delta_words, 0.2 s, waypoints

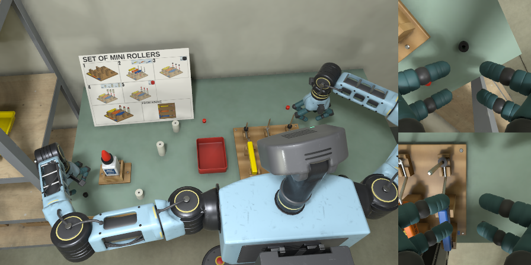R 384 1005 709, 0 100 0, 100 0 7, 28, tips 19 -22 109, 19 22 109, -19 22 109, -19 -22 109. L -460 1077 475, 2 100 0, -52 1 -85, 28, tips 19 22 109, 19 -22 109, -19 -22 109, -19 22 109. Base. Camera 1992, -2 84 54, 100 2 0

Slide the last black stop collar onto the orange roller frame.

R right 1 tipaway 0 open 1t500500500i500500500m500500500r500500500 L left 7 down 44 ccw 5 tipleft 1 open 1t500500500i500500500m500500500r500500500 B500500500
